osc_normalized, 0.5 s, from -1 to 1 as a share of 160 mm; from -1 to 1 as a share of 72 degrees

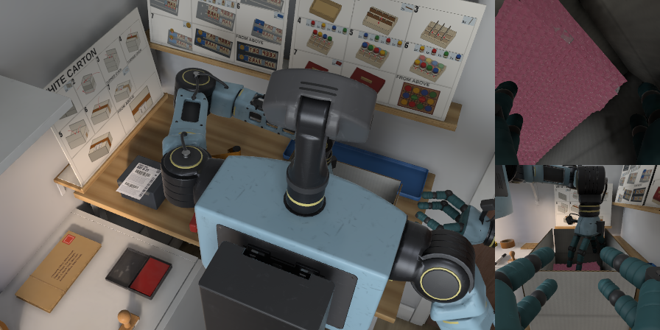R 324 -198 1101, -1 100 0, 100 1 0, 43, tips 19 -30 131, 19 30 131, -19 30 131, -19 -30 131. L 356 59 989, 0 0 -100, 67 75 0, 112, tips 18 66 131, 19 -66 131, -19 -66 131, -19 65 132. Base. Camera -452 -136 1993, 61 29 -74, 42 -91 -1

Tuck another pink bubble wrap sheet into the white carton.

[0.000, 0.000, 0.000, 0.000, 0.000, 0.000, 0.22, 0.000, 0.000, 0.000, 0.000, 0.000, 0.000, 0.000, 0.000, 0.000, 0.000, 0.000, 0.000, -0.038, -0.046, 0.171, 0.000, 0.000, 0.000, -1.00, 0.000, 0.000, 0.000, 0.000, 0.000, 0.000, 0.000, 0.000, 0.000, 0.000, 0.000, 0.000, 0.000, 0.000, 0.000]
